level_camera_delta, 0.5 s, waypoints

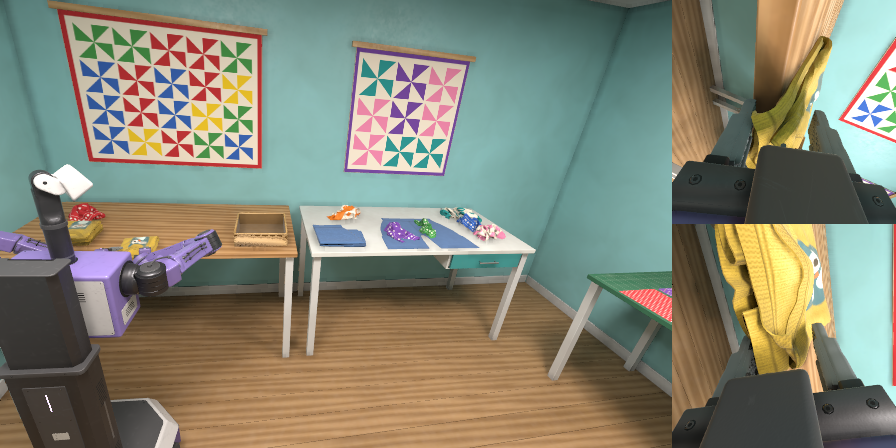R -881 871 1439, -45 30 84, -6 -95 31, 56. L -1002 870 1415, 9 29 95, -6 -95 30, 57. Base. Camera 881, 4 39 92, 100 -9 0

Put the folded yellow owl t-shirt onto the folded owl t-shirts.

R500493493500500501468 L501493492500500500467 B500500500
